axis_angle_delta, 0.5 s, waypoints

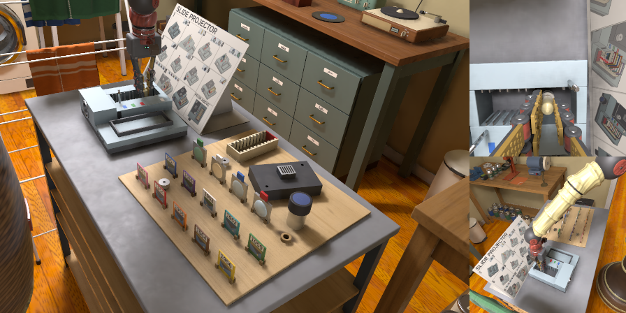R 585 526 78, -1 3 -100, 100 7 0, 15. Base. Camera 226 -590 671, 44 69 -58, 87 -48 10

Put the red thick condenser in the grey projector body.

position: -0.1 0.0 0.1; rotation: -0.61 0.19 -0.77 0.8; gripper: 2.8
base: 0.0 0.1 0.0
